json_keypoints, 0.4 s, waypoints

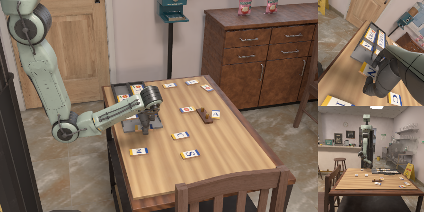R 436 146 60, 1 1 -100, -9 100 1, 19, tips 22 30 129, 23 81 130, 8 54 76, -14 51 67. Base. Camera 470 -1107 944, 2 85 -52, 100 -1 1
{"arm": {"points": [435.2, 145.4, 180.1, 437.7, 127.1, 60.0, 434.1, 165.6, 60.3], "thumb": [22.5, 30.0, 128.8], "index": [22.9, 81.3, 130.2], "middle": [8.1, 54.2, 75.6], "ring": [-13.7, 51.3, 67.3]}, "base": [0.0, 0.0, 0.000]}

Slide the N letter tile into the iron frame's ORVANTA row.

{"arm": {"points": [389.6, 200.1, 168.1, 391.6, 190.9, 47.9, 386.4, 213.5, 48.3], "thumb": [22.5, 35.8, 126.5], "index": [24.0, 73.3, 127.5], "middle": [8.1, 53.4, 76.2], "ring": [-13.6, 50.9, 67.5]}}
